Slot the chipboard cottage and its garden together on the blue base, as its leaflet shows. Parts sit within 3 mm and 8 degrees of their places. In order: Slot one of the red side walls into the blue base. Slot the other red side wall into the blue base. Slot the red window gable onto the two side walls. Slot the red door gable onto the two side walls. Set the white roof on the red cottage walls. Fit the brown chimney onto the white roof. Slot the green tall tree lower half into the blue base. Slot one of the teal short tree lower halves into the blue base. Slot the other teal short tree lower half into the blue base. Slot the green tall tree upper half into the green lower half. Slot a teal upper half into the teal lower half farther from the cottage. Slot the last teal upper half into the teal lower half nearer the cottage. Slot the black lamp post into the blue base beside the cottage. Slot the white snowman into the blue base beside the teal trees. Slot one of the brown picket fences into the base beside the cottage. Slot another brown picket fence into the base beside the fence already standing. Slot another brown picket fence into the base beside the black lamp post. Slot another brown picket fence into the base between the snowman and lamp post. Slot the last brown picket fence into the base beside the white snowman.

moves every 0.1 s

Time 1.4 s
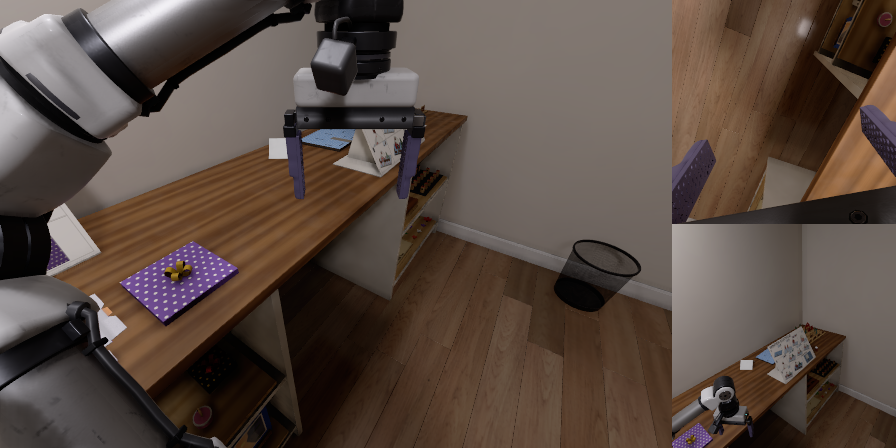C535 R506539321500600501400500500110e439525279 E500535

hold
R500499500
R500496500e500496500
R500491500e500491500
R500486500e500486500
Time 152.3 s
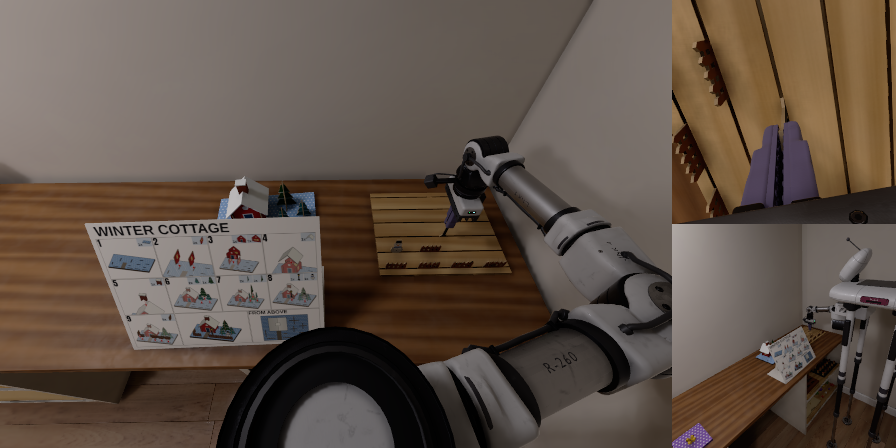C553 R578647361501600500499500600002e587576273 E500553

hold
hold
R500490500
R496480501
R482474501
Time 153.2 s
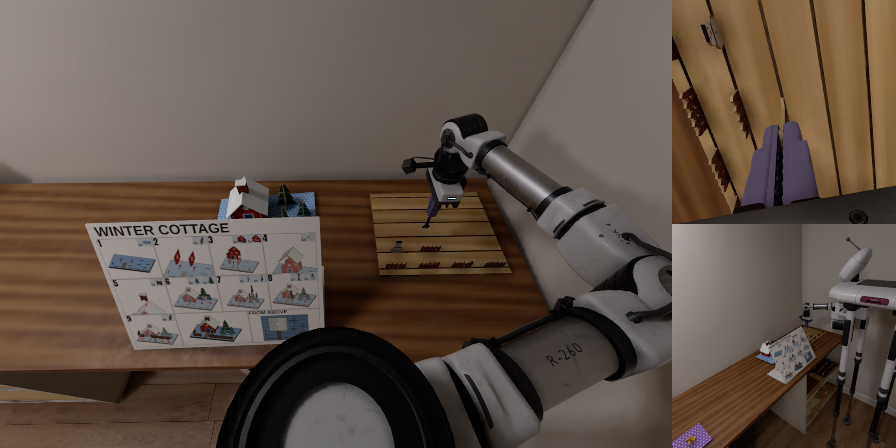C553 R560636362501600500498500600002e586571276 E500553

R444492501
R443494501500499500500
R444495502500498500500
R444496501
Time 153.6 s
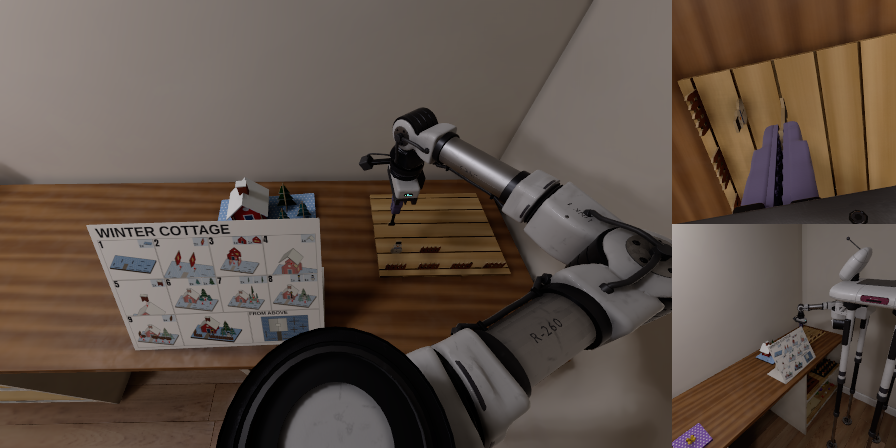C553 R536634362501600500497500600002e582570285 E500553

R444496501
R444496501500499500500
R444496502
R443496501500498500500e476500533
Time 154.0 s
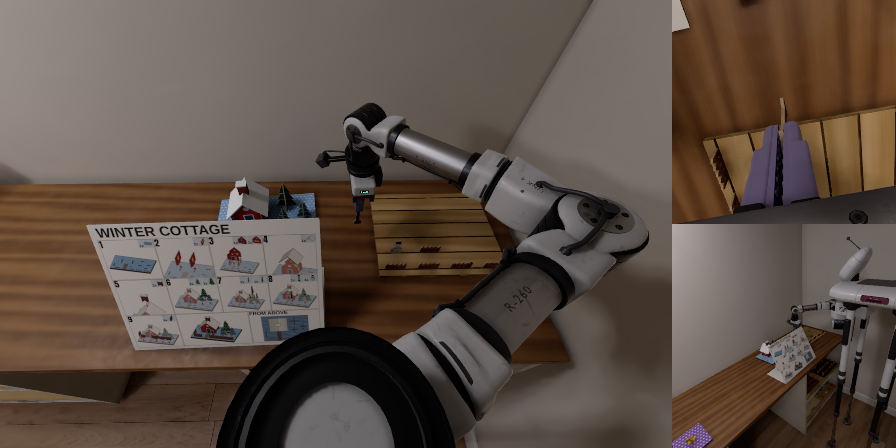C553 R513632363501600500495500600002e575568298 E500553

R443496501e475502532
R444496501
R445496502500499501500
R444498501
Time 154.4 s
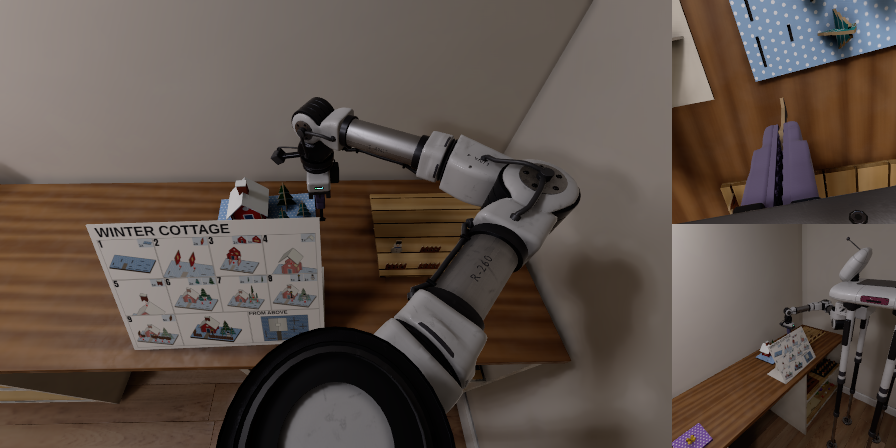C553 R490630364500600500494500600002e563568312 E500553

R444499501500499500500
R444501501500499500500
R444503501
R446507501500499500500
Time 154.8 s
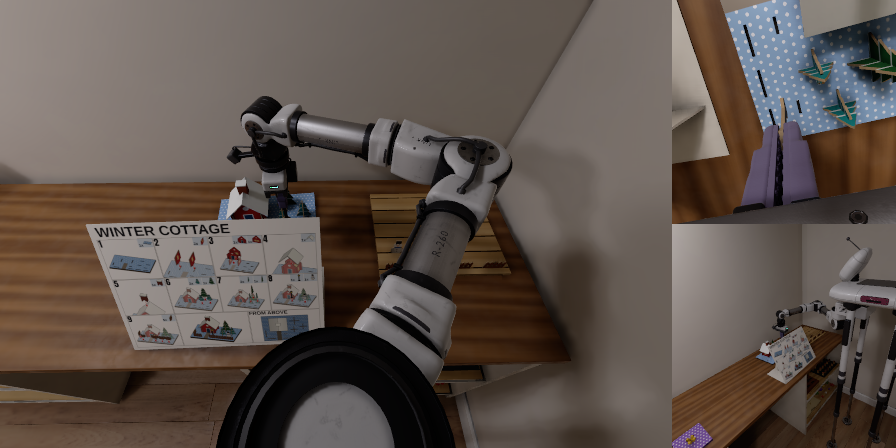C553 R466630365500600500492500600002e546568324 E500553

R451513501
R466521501501499501500
R482526501501499501500
R494525500
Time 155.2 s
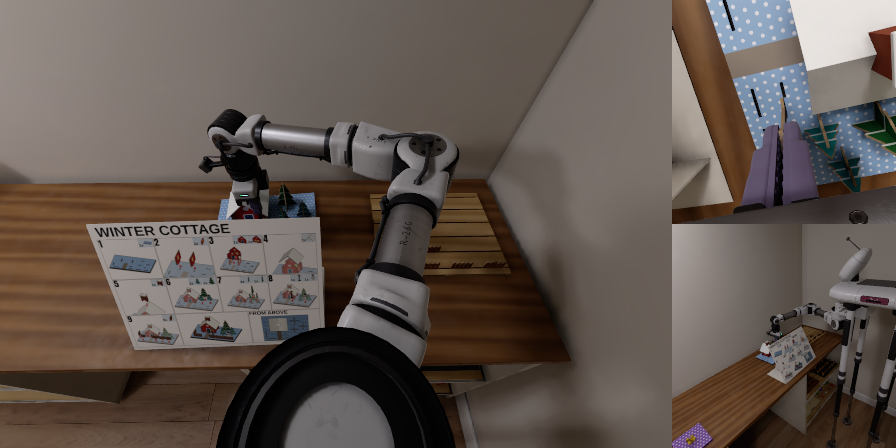C553 R451638365500600500491500600002e534572331 E500553

R498520500
R500511500
R501504500
hold
